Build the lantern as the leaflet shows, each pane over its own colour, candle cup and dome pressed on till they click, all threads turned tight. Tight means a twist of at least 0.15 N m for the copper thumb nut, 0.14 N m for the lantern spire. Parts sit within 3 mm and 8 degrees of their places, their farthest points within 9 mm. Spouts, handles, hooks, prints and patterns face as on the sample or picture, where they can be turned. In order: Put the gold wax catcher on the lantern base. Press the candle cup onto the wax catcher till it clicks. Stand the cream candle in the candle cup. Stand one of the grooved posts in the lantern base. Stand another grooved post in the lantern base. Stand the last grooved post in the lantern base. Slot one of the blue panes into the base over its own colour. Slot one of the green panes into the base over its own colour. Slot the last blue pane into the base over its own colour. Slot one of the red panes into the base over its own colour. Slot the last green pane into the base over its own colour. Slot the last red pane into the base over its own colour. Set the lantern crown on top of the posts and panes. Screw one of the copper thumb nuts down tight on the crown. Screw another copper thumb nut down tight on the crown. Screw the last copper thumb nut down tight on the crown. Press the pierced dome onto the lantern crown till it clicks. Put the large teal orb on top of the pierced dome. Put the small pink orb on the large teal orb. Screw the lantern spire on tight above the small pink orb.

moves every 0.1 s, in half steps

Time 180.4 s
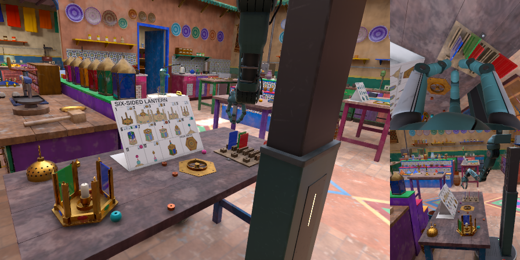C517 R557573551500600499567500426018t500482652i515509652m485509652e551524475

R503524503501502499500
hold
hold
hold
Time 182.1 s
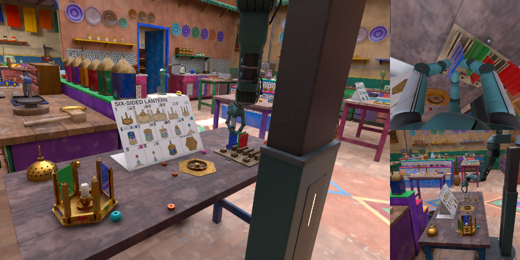C517 R557589552500600500566500425018t500482652i515509652m485509652e551524475

hold
Rt500505500i496498500m504498500
Rt500505500i496498500m504498500
Rt500505500i496498500m504498500
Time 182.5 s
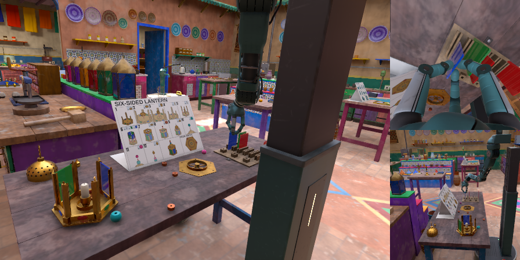C517 R557588552500600500566500425009t500488653i511507652m489507652e551524475

Rt500500499i498499500m504498500
Ri500500499m505497500
Rt500499499m506497499
Rt500505499i496498498m503498498
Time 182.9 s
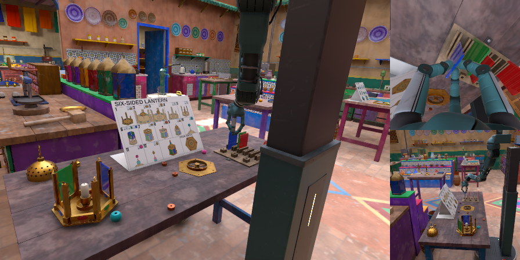C517 R557588551500600500566500425007t500487653i511506652m491505653e551524475

Rt500510496i489494495m508495494
Rt500515493i484491491m513492490
Rt500515492i485491491m514491490
R500500500
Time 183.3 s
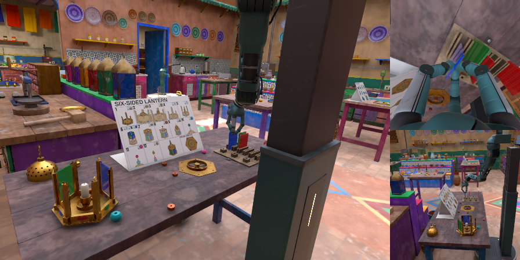C517 R557589551500600500566500425002t500489652i507504651m493504651e551524475

Rt500514493i487492492
Rm513492491
Ri487492492m512491492
Ri488492492m512491492
R500494500i488491492m512491492
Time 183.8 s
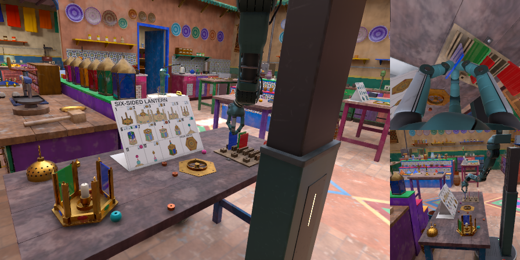C517 R557589551500600500566500425002t500489653i507504651m493504652e551524475

R500482500i488491492m512491492
R499468499i488491492m512491492
R500458500i488491492m512491492
R491454490500494500500i488491492m511490492
